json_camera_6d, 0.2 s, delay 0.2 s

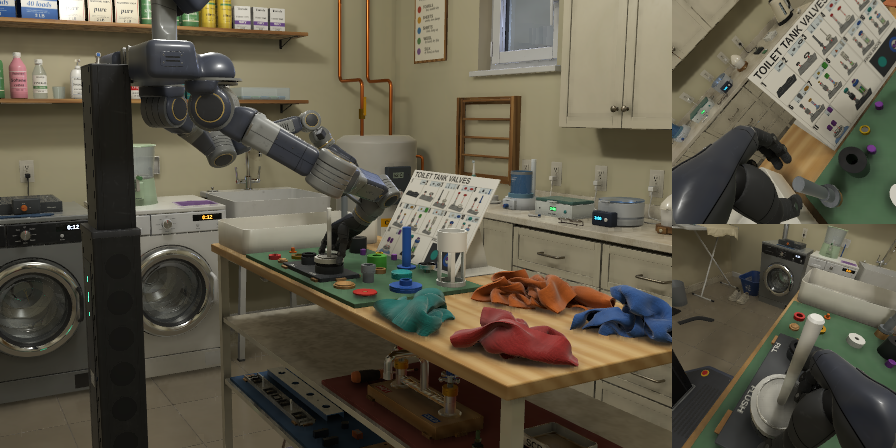R -16 90 2016, -35 93 -7, -49 -12 86, 60, tips 15 -4 124, 15 97 125, 6 44 74, -10 40 66, -22 39 59. L 28 -123 2417, 0 99 15, -99 2 -13, 40, tips 15 -20 124, 23 -74 125, 6 -74 125, -10 -40 66, -21 -39 59. Base. Camera 451, 0 -99 -15
{"right": {"position": [-0.016, 0.090, 2.016], "rotation": [-0.797, -0.338, -0.500, -0.489, -0.123, 0.863], "gripper": 0.060, "thumb": [0.015, -0.004, 0.124], "index": [0.015, 0.097, 0.125], "middle": [0.006, 0.044, 0.074], "ring": [-0.010, 0.040, 0.066], "little": [-0.022, 0.039, 0.059]}, "left": {"position": [0.028, -0.123, 2.417], "rotation": [0.130, 0.150, -0.980, -0.991, 0.019, -0.129], "gripper": 0.040, "thumb": [0.015, -0.020, 0.124], "index": [0.023, -0.074, 0.125], "middle": [0.006, -0.074, 0.125], "ring": [-0.010, -0.040, 0.066], "little": [-0.021, -0.039, 0.059]}, "base": [0.000, 0.000, 0.000]}

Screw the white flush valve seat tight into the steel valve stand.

{"right": {"position": [-0.018, 0.089, 2.018], "rotation": [-0.179, -0.270, -0.946, -0.981, -0.020, 0.191], "gripper": 0.060, "thumb": [0.015, -0.003, 0.124], "index": [0.015, 0.097, 0.125], "middle": [0.006, 0.044, 0.074], "ring": [-0.010, 0.040, 0.066], "little": [-0.022, 0.039, 0.059]}, "left": {"position": [0.027, -0.123, 2.418], "rotation": [0.130, 0.148, -0.980, -0.991, 0.020, -0.129], "gripper": 0.039, "thumb": [0.015, -0.019, 0.124], "index": [0.023, -0.074, 0.125], "middle": [0.007, -0.074, 0.125], "ring": [-0.010, -0.040, 0.066], "little": [-0.021, -0.039, 0.059]}, "base": [0.000, 0.000, 0.000]}
